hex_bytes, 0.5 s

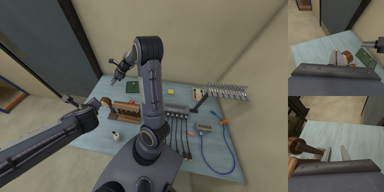R -239 520 522, -65 75 -16, -13 10 99, 31. L -295 442 275, -45 62 65, 69 -22 69, 2. Base. Head -53 53. Camera 740, 0 80 60, 100 0 0

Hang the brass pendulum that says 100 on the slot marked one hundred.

48DB427F18C45104A6B7441E9957F74C4830B60FFF800800800800800
